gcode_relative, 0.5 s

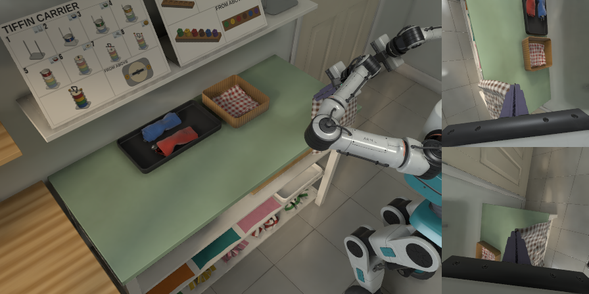R 524 -90 1003, 56 4 -83, -83 -5 -56, 2. L 506 175 1004, 56 4 -83, 83 6 56, 2. Base. Camera -160 1140 1942, 54 -41 -74, -60 -80 0

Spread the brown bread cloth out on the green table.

T1 G91 G1 X11.9 Y0.1 Z-4.3 A0.0 B0.0 C0.0 S0.8
T2 G91 G1 X11.1 Y1.1 Z-5.4 A0.0 B0.0 C0.0 S0.0
